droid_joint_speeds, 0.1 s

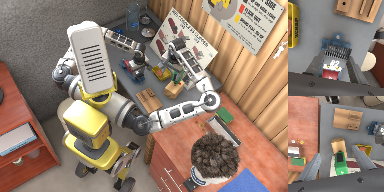R joints 125 46 -99 109 -62 98 -113, 379 -181 280, 0 0 -100, 9 100 0, 72. L joints 96 19 -106 94 95 -76 -42, 432 37 63, 0 0 -100, -90 44 0, 51. Torso joints 363. Base. Camera -422 -445 1383, 47 24 -85, 52 -85 5

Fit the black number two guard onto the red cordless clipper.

[0.00, 0.00, 0.00, 0.00, 0.00, 0.00, 0.00, 0.35, -0.02, -0.02, 0.00, -0.02, -0.01, 0.01, 0.07, 0.64, 0.000, 0.000, 0.000, 0.00]
